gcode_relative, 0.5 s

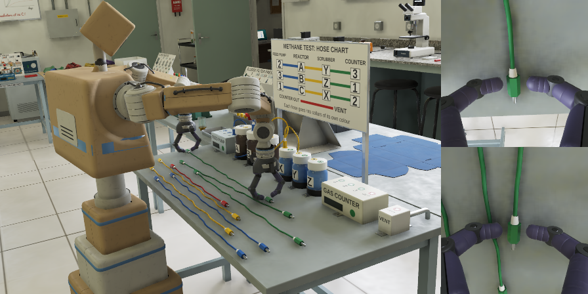R 392 -383 8, 0 0 -100, 99 -14 0, 26, tips 0 -22 130, 0 21 130. L 492 297 6, -1 0 -100, -99 16 1, 26, tips 0 22 130, 0 -21 131. Base. Camera -549 -1544 629, 53 80 -28, 82 -57 -7

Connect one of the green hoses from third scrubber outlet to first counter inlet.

T1 G91 G1 X0.3 Y0.3 Z-5.1 A0.0 B0.0 C0.0 S24.6
T1 M100 (thumb) 0.0 1.3 0.1
T2 G91 G1 X-0.2 Y0.1 Z-4.8 A0.0 B0.0 C0.0 S24.3
T2 M100 (thumb) 0.0 -1.0 0.0
T2 M100 (index) 0.0 1.9 -0.1
